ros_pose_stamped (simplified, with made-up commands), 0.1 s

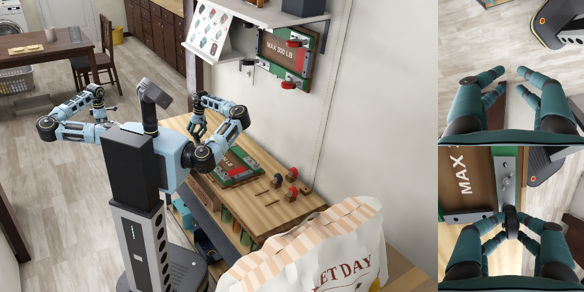R 445 1 122, -12 9 -99, -79 59 14, 13, tips 19 -15 129, 19 15 130, -19 15 130, -19 -14 130. L 232 449 164, 0 0 -100, -75 -66 0, 19, tips 18 17 131, 19 -18 131, -19 -18 131, -19 17 131. Base. Camera -942 -756 1129, 75 34 -57, 41 -91 1
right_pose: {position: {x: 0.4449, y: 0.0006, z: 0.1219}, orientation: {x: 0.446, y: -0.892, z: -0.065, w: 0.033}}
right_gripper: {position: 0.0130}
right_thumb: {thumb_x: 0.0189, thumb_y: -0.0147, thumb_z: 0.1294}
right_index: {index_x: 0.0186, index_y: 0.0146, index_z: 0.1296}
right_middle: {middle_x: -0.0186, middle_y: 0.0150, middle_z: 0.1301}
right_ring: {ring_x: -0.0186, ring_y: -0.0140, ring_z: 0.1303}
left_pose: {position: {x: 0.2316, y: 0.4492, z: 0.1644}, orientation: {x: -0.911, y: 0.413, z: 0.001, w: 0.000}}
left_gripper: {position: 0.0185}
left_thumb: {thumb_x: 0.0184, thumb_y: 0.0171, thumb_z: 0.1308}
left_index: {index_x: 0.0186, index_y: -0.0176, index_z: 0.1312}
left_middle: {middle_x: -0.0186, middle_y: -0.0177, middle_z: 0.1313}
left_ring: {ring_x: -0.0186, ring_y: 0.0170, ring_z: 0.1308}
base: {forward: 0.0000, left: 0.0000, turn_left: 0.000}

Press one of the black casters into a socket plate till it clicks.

right_pose: {position: {x: 0.4454, y: 0.0004, z: 0.1214}, orientation: {x: 0.446, y: -0.892, z: -0.063, w: 0.036}}
right_gripper: {position: 0.0124}
right_thumb: {thumb_x: 0.0190, thumb_y: -0.0168, thumb_z: 0.1294}
right_index: {index_x: 0.0186, index_y: 0.0166, index_z: 0.1296}
right_middle: {middle_x: -0.0186, middle_y: 0.0171, middle_z: 0.1301}
right_ring: {ring_x: -0.0186, ring_y: -0.0161, ring_z: 0.1303}
left_pose: {position: {x: 0.2316, y: 0.4494, z: 0.1640}, orientation: {x: -0.911, y: 0.413, z: 0.001, w: 0.000}}
left_gripper: {position: 0.0183}
left_thumb: {thumb_x: 0.0183, thumb_y: 0.0165, thumb_z: 0.1308}
left_index: {index_x: 0.0186, index_y: -0.0177, index_z: 0.1307}
left_middle: {middle_x: -0.0186, middle_y: -0.0180, middle_z: 0.1314}
left_ring: {ring_x: -0.0186, ring_y: 0.0173, ring_z: 0.1309}
base: {forward: -0.0001, left: -0.0001, turn_left: 0.000}
